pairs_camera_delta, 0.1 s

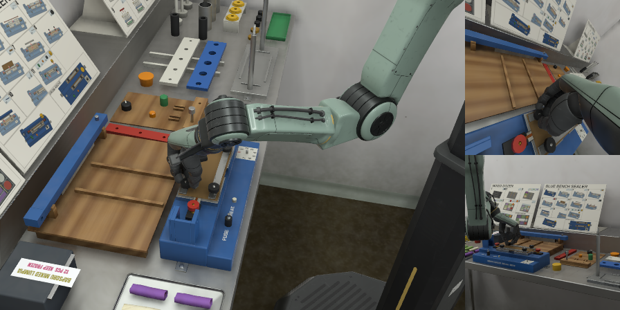R -99 52 1107, -4 76 65, -51 -58 64, 8, tips 10 41 147, 31 71 150, 8 66 148, -14 52 67. Base. Camera 855, 4 -76 -65

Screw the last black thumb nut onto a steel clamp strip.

position x=-3 y=+1 z=-2 rotation rx=-0.1 ry=+0.4 rz=+0.2 grip=-8 thumb thumb_x=+23 thumb_y=+29 thumb_z=-11 index index_x=-4 index_y=-16 index_z=-7 middle middle_x=-1 middle_y=-8 middle_z=-4 ring ring_x=+0 ring_y=+0 ring_z=+0 | base forward=+0 left=+0 turn_left=+0.0
